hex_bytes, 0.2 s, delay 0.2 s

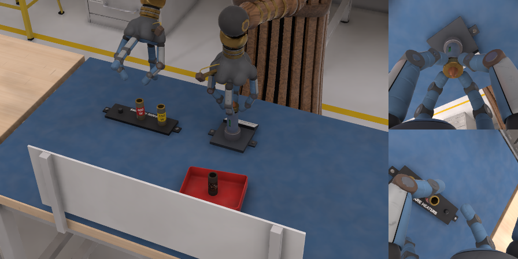R -208 1130 1579, -25 78 -58, -92 0 40, 46, tips 0 -33 179, 146 0 157, 0 33 178, -143 0 160. L 80 1174 1491, 0 100 0, -97 0 23, 32, tips 0 25 180, 26 0 180, 0 -26 180, -26 0 180. Camera 1307, -2 65 76, 100 3 0

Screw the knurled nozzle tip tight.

800800800800800800C29800800800800800800800800800800800800800800800800800800EF080075777372E8007227FF8E07258E0801717
